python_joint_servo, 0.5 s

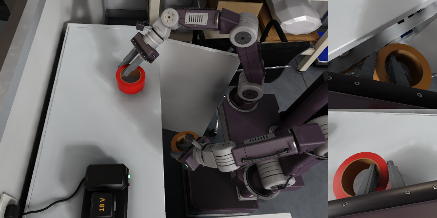R joints 17 19 85 48 48 110, 595 -204 388, 67 37 -65, 48 -88 -1, 25. L joints 4 -7 126 37 44 108, 396 100 303, 38 -39 -84, -71 -70 0, 26. Torso joints 551. Camera 529 431 1147, -9 -51 -85, -100 4 8
right.servo_j([0.303, 0.331, 1.486, 0.835, 0.838, 1.925])
right.gripper.move(0.025)
left.servo_j([0.062, -0.121, 2.201, 0.637, 0.764, 1.886])
left.gripper.move(0.026)
torso.move(0.551)

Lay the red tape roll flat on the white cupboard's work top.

right.servo_j([0.299, 0.349, 1.553, 0.901, 0.771, 1.843])
right.gripper.move(0.001)
left.servo_j([0.064, -0.120, 2.199, 0.637, 0.767, 1.887])
left.gripper.move(0.000)
